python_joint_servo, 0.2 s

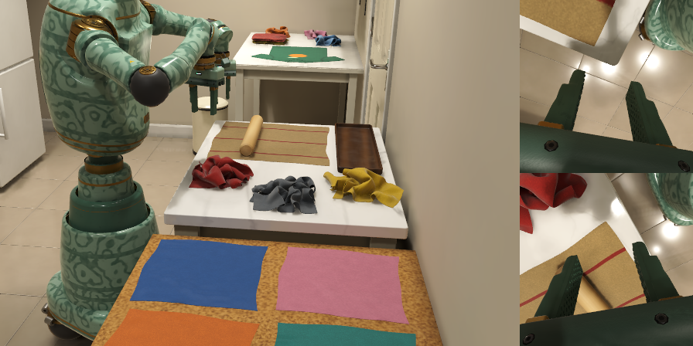R joints 81 48 -65 131 138 -135 60, 377 -191 982, 0 -1 -100, -94 34 -1, 50. L joints 78 48 -75 132 120 -122 43, 367 181 923, 1 1 -100, -99 -17 -1, 41. Torso joints 293. Base. Camera 663 -1793 1461, -7 92 -38, 100 8 2
right.servo_j([1.408, 0.841, -1.136, 2.283, 2.408, -2.362, 1.046])
right.gripper.move(0.050)
left.servo_j([1.359, 0.845, -1.317, 2.303, 2.101, -2.137, 0.747])
left.gripper.move(0.041)
torso.move(0.293)
base.move(0.000, 0.000, 0.000)

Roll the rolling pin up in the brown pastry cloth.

right.servo_j([1.319, 0.744, -1.137, 2.247, 2.311, -2.374, 0.968])
right.gripper.move(0.043)
left.servo_j([1.348, 0.771, -1.321, 2.249, 2.075, -2.139, 0.701])
left.gripper.move(0.038)
